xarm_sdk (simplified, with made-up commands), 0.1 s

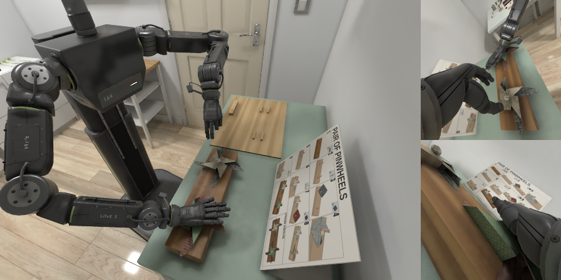R 566 -134 786, 32 34 -88, 70 55 46, 24, tips 46 87 62, 22 120 82, 3 129 86, -15 121 82, -34 103 72. L 455 79 974, 0 0 -100, -55 83 0, 50, tips 13 -8 104, 20 -70 105, 5 -71 105, -8 -34 56, -18 -32 50. Base. Camera 781 -376 1438, -43 60 -67, 84 54 -6
right.set_servo_cartesian([565.6, -133.5, 786.3, 152.3, -3.7, 130.0])
right.set_gripper_position(257)
right.move_thumb(46.3, 87.3, 62.4)
right.move_index(22.3, 120.0, 81.8)
right.move_middle(3.5, 128.6, 85.6)
right.move_ring(-15.2, 121.3, 82.0)
right.move_little(-33.8, 103.2, 71.7)
left.set_servo_cartesian([454.6, 79.2, 973.8, -179.9, 0.1, -146.6])
left.set_gripper_position(524)
left.move_thumb(12.5, -8.3, 104.1)
left.move_index(19.8, -70.4, 105.5)
left.move_middle(4.9, -70.7, 105.4)
left.move_ring(-8.2, -33.6, 55.6)
left.move_little(-18.0, -32.3, 49.8)
base.move(0.0, 0.0, 0.0)

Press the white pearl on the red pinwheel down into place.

right.set_servo_cartesian([565.7, -134.7, 777.8, 152.3, -3.8, 130.0])
right.set_gripper_position(258)
right.move_thumb(46.4, 87.2, 62.4)
right.move_index(22.4, 120.1, 81.6)
right.move_middle(3.6, 128.3, 85.7)
right.move_ring(-15.2, 121.4, 81.9)
left.set_servo_cartesian([455.0, 79.0, 973.5, -180.0, 0.1, -146.6])
left.move_thumb(12.5, -8.2, 104.1)
left.move_index(19.8, -70.6, 105.5)
left.move_middle(4.8, -70.8, 105.4)
left.move_ring(-8.3, -33.5, 55.6)
left.move_little(-17.8, -32.3, 49.8)
base.move(0.0, 0.2, 0.0)
